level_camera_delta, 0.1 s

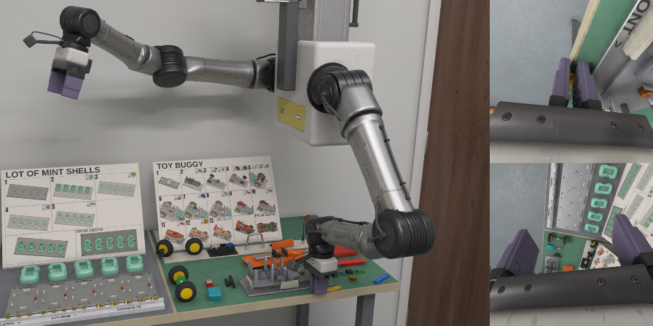R -445 163 1299, -24 95 -19, -61 0 80, 94. L 220 702 1324, 0 100 0, -40 0 92, 9. Base. Camera 1496, 1 25 97, 100 -2 0

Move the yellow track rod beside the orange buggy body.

L500497500500500500491
